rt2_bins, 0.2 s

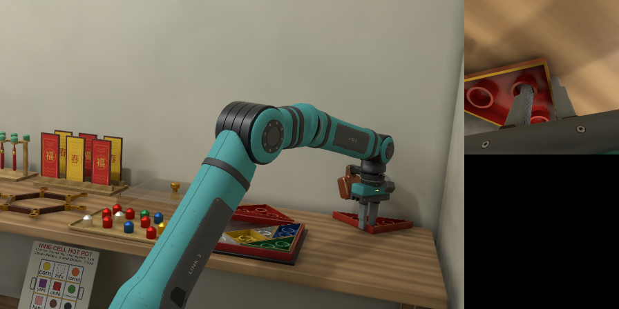R 948 -157 18, 0 0 -100, -90 43 0, 26. Camera -536 -620 468, 83 53 -18, 54 -84 7

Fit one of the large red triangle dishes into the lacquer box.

0 128 129 141 128 128 128 205
